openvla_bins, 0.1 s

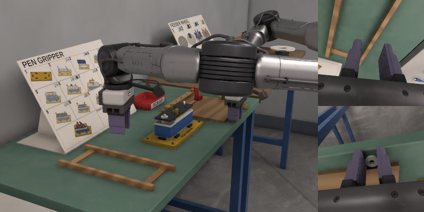R 270 35 1447, 0 95 32, -47 29 -84, 21. L -99 51 1033, 0 95 32, -22 31 -92, 31. Base. Camera 518, 0 -95 -32

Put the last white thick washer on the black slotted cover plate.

125 121 125 128 128 128 42 128 128 128 128 128 128 83 128 128 128
